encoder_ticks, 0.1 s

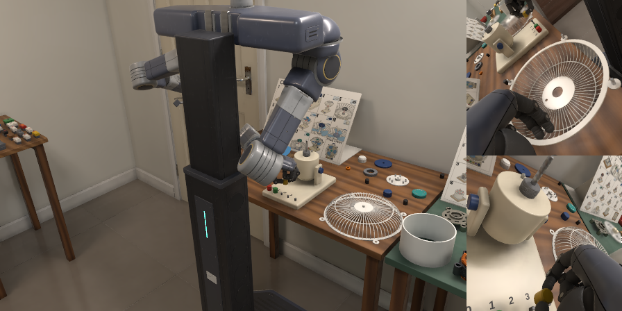R joints 9 -44 -59 100 -80 -81 100, 164 -40 73, 6 -5 -100, 76 -64 7, 5, tips 18 32 106, 19 60 108, 7 45 63, -10 43 56, -22 42 51. L joints 104 67 -112 77 106 -80 -120, 244 433 92, 0 0 -100, 1 100 0, 26, tips 15 -26 125, 24 -67 125, 6 -67 125, -9 -40 66, -21 -39 60. Torso joints 712. Base. Camera -843 -822 811, 63 64 -44, 69 -72 -6
2146,1544,1377,3186,1141,1127,3188,5,18,32,106,19,60,108,7,45,63,-10,43,56,-22,42,51,3233,2810,773,2921,3252,1133,685,26,15,-26,125,24,-67,125,6,-67,125,-9,-40,66,-21,-39,60,712,0,0,2048

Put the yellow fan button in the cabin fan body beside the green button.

2130,1578,1354,3148,1170,1099,3221,0,18,36,104,19,55,105,7,45,63,-10,43,56,-21,42,51,3233,2811,773,2922,3252,1132,686,26,15,-26,125,24,-66,125,6,-67,125,-9,-40,66,-21,-39,60,712,0,0,2048
